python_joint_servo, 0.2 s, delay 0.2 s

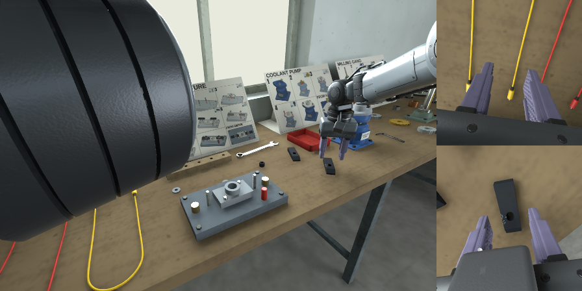R joints -29 -9 33 102 -27 -71 34, 182 -377 52, 0 0 -100, -67 -74 0, 48. L joints -27 -7 13 119 19 -91 -34, 251 330 155, 0 0 -100, 0 100 0, 40. Torso joints 682. Base. Camera -206 190 414, 82 -34 -46, -42 -91 -7
right.servo_j([-0.505, -0.161, 0.581, 1.782, -0.473, -1.237, 0.599])
right.gripper.move(0.048)
left.servo_j([-0.474, -0.117, 0.231, 2.069, 0.337, -1.585, -0.598])
left.gripper.move(0.040)
torso.move(0.682)
base.move(0.000, 0.000, 0.000)

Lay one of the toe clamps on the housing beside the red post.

right.servo_j([-0.496, -0.103, 0.519, 1.664, -0.397, -1.150, 0.592])
